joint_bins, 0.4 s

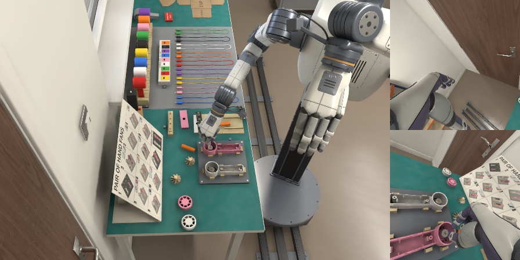R joints -45 17 17 120 18 -43 11, 269 -376 86, 0 1 -100, 97 -23 0, 0, tips 15 36 125, 16 58 125, 6 44 74, -9 40 66, -21 39 60. L joints 126 -3 -83 50 -95 95 -128, 597 -68 758, 0 0 -100, -100 0 0, 96, tips 15 12 123, 21 -106 124, 4 -106 125, -13 -107 122, -28 -104 102. Torso joints 861. Base. Camera 1110 -102 1342, -55 -23 -80, -41 91 2

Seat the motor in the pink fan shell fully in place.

130 127 126 122 127 133 127 1 128 128 128 128 128 128 128 128 128 128 128 128 128 128 128 128 128 128 128 128 128 128 255 128 128 128 128 128 128 128 128 128 128 128 128 128 128 128 128 128 128 128
